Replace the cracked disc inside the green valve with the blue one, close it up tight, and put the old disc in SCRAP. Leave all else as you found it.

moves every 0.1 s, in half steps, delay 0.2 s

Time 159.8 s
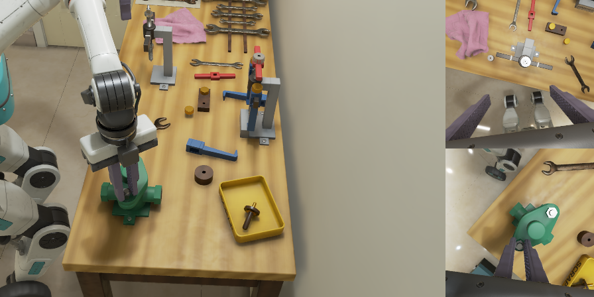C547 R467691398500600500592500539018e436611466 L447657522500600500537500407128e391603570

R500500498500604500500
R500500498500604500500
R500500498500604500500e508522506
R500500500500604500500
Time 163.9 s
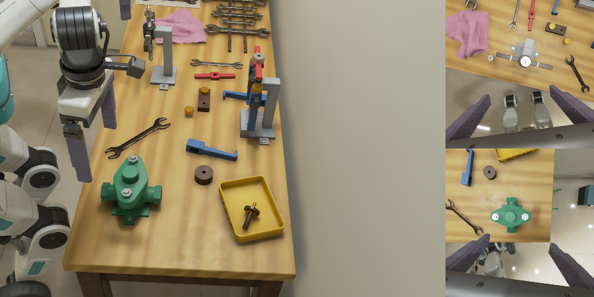C547 R455665403500600500484500401128e433612473 L447657522500600500537500407128e391603570

done
